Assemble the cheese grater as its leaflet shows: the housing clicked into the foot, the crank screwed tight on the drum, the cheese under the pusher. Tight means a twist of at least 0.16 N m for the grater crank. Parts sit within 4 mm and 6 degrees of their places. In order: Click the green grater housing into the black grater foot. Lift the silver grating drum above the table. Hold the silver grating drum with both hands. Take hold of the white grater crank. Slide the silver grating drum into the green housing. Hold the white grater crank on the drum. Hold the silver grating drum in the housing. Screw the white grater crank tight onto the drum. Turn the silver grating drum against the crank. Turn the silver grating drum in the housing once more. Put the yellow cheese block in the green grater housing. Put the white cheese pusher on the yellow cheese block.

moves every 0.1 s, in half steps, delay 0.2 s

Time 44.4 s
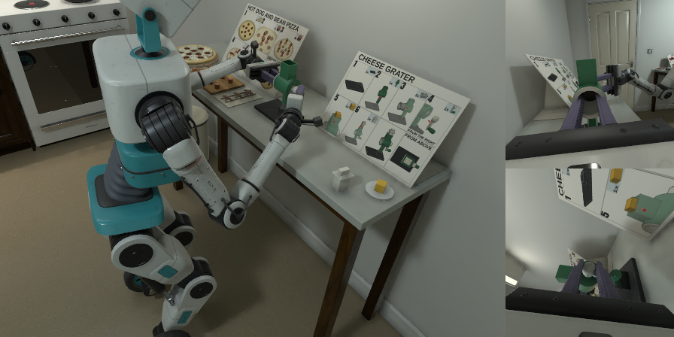C538 R547650556524499597500600501031e490685438 L536650569557500418419515444028e432669592

R500500500 L500500500563500410500e506506491
L500500500563500410500
L500500500563500408500
L500500500563500408500
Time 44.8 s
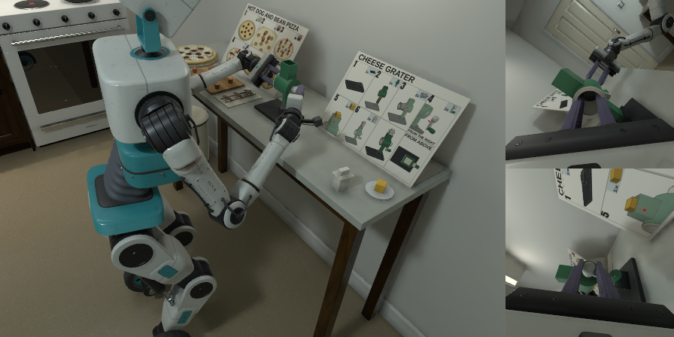C538 R547650556524499597500600501031e490685438 L536650569557500418462589474027e434670589

L500500500563500410500
L500500500563500410500
L500500500564500409500
L500500500564500409500
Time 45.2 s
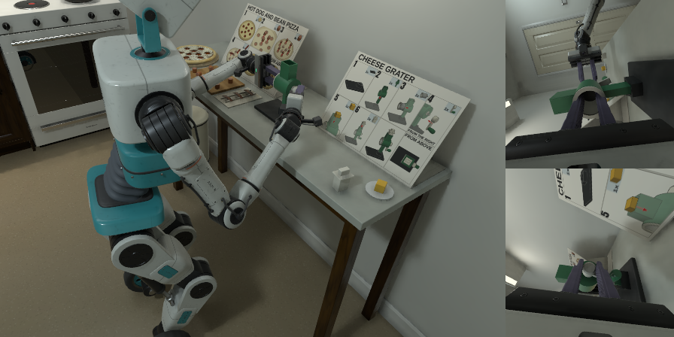C538 R547650556524499597500600501031e490685438 L536650569557500418521597514027e436672586

L500500500558500418490
L500500500533500454500
L500500500502500496500
L500500500470500544500
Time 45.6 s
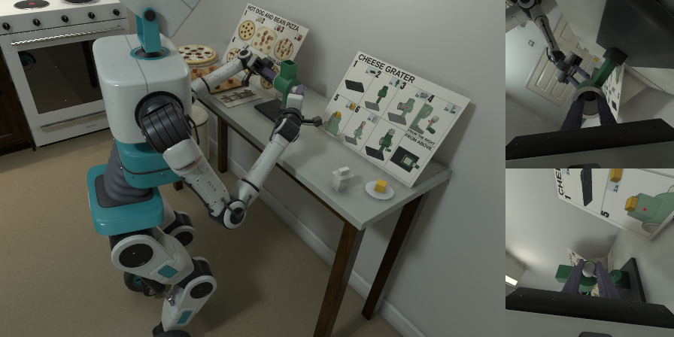C538 R547650556524499597500600501031e490685438 L536650569557500418565561546028e438672584

L500500500448500576500
L500500500439500589500
L499500498436500591500
L502500499436500591500
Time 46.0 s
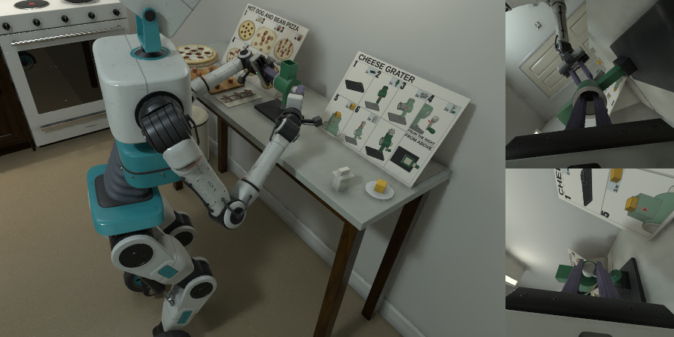C538 R547650556524499597500600501031e490685438 L536650569557501418528594520017e437672586

L500500500436500591500e487492517
L500498500436500591500
L500498500437500590500
L502500499437500590500
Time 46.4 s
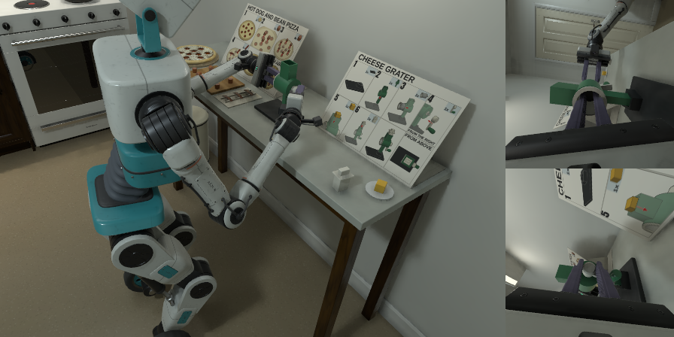C538 R547650556524499597500600501031e490685438 L536650569557500418461588473017e434670589

L500500500436500591500
L499500498436500591500
L500500500439500591500
L500500500439500591500
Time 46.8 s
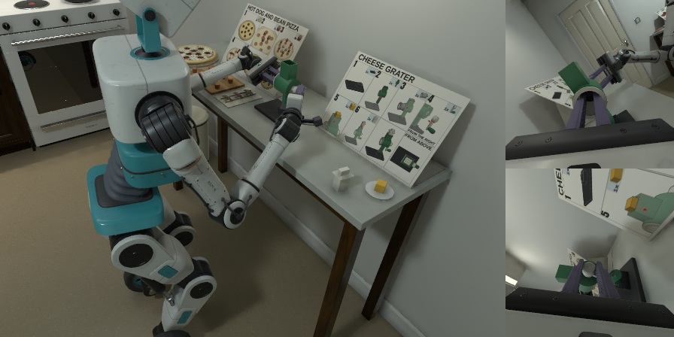C538 R547650556524499597500600501031e490685438 L536650569557499418420525445017e432669592

L500500500436498591500
L500500500436498591500
L500500500442500585500
L500498500464500552500
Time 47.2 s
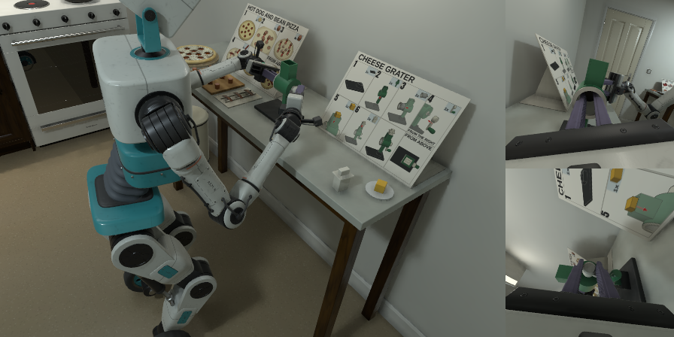C538 R547650556524499597500600501031e490685438 L536650569558500418432445452017e430667595

L501500502485500518500
hold
hold
L499500498506500494522
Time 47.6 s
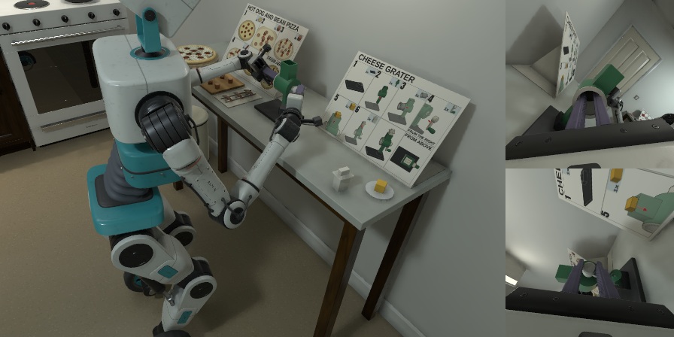C538 R547650556524499597500600501031e490685438 L536650569557499418448423464017e429666596

L499500498513500483500
L500500500533500454500
R500500500 L502500499552500424500
L502500499561500411500
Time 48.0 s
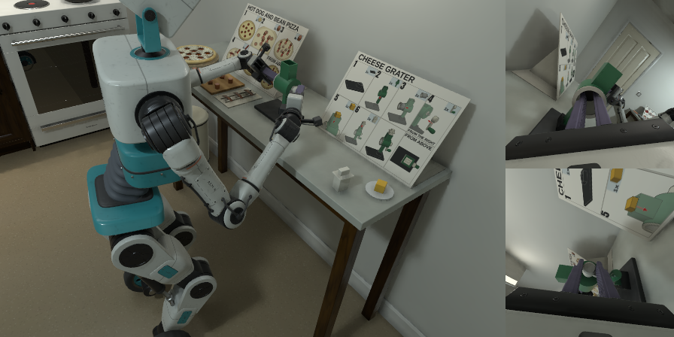C538 R547650556524499597500600501031e490685438 L536650569557500418431446452028e430666595

L501500497564500409500
L502500499564500409500
L501500497561500409500
L499500498561500409500
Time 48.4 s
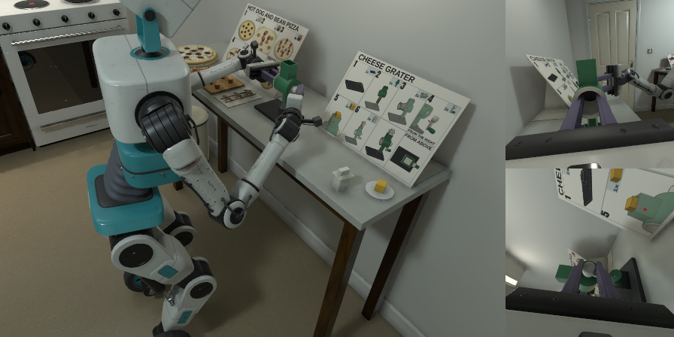C538 R547650556524499597500600501031e489685438 L536650569557500418419516444029e432669592

L501500497564500409500e506506491
L502500499564500409500
L502500499564500409500
R500500500 L500500500563500410500
